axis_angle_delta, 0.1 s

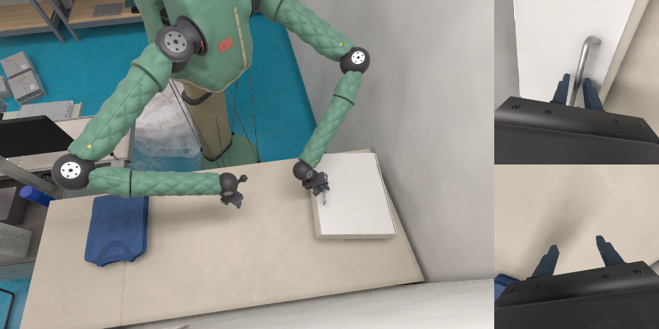R 502 -462 199, 0 1 -100, 100 9 0, 70. L 797 -118 141, 54 31 -78, -61 -49 -62, 26. Base. Camera 825 -697 1313, -31 34 -89, 78 63 -3

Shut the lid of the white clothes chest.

right position: 0.0 0.0 0.0; rotation: 0.56 0.05 0.83 0.2
left position: -0.7 -0.4 0.9; rotation: -0.35 -0.54 0.76 0.7
base: 0.0 0.0 0.0
